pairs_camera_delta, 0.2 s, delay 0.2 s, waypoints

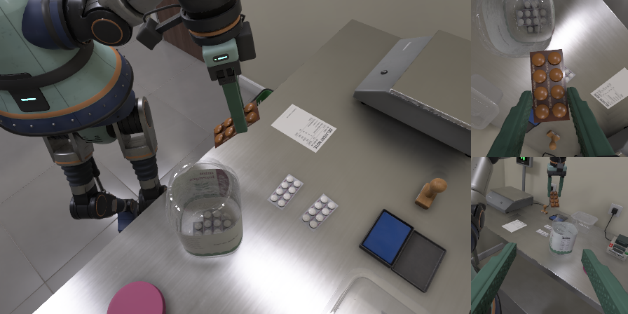R -560 -178 449, 97 22 14, -10 80 -59, 80. L 5 -68 472, 20 60 77, -9 -77 63, 42. Camera 665, -4 -55 -83

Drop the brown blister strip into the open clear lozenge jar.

R: position x=+0 y=+0 z=+0 | L: position x=-50 y=+64 z=-43 rotation rx=+5.3 ry=+15.9 rz=+8.2 grip=-9
